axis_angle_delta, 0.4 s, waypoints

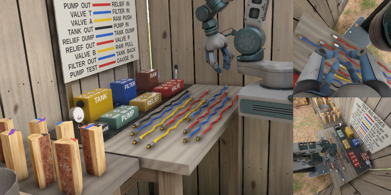R 357 -103 162, -20 -18 -96, 3 98 -19, 33, tips 0 -26 157, 26 0 157, 0 26 158, -26 0 158. Base. Camera -335 1281 445, 62 -74 -26, -78 -63 -7

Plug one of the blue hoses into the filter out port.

position: -0.6 -1.9 -2.8; rotation: -0.36 0.25 0.90 26.0; gripper: 3.3; thumb: 0.0 0.0 0.0; index: 0.1 0.0 0.0; middle: 0.0 0.0 0.0; ring: 0.0 0.0 0.0
base: 0.0 0.0 0.0
